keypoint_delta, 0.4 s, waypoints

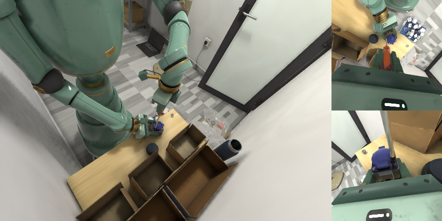R 98 693 347, 90 41 15, 16 1 -99, 51. L 76 466 325, 0 100 0, 46 0 89, 23. Base. Camera 1461, 16 82 55, 98 -20 0

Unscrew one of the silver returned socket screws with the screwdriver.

R501499501501501488497500507 L500505497471501481529501521 B500500500
